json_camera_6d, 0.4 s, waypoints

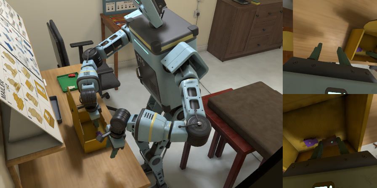R -252 154 1448, 2 68 74, -42 -66 62, 44. L -140 257 1204, -27 74 62, -43 -67 61, 50. Base. Camera 1883, 5 -79 -61
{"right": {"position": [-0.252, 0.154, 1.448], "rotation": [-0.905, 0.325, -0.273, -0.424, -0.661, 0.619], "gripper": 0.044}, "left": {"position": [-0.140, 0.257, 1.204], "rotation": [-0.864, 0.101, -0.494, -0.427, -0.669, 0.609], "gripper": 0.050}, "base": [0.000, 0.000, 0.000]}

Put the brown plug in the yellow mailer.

{"right": {"position": [-0.255, 0.175, 1.464], "rotation": [-0.905, 0.322, -0.277, -0.424, -0.658, 0.622], "gripper": 0.058}, "left": {"position": [-0.140, 0.257, 1.204], "rotation": [-0.861, 0.097, -0.499, -0.429, -0.666, 0.610], "gripper": 0.050}, "base": [0.001, 0.000, 0.000]}
